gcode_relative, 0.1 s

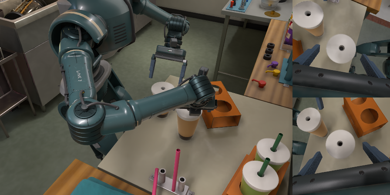R 421 -189 951, -10 57 -82, 98 18 0, 110. L 300 -40 951, -5 -57 -82, -100 8 0, 110. Base. Camera 446 -857 1531, -21 75 -63, 96 27 0

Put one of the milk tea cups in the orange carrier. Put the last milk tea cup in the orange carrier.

T1 G91 G1 X-0.8 Y3.0 Z-2.9
T2 G91 G1 X-0.4 Y-2.2 Z-4.0
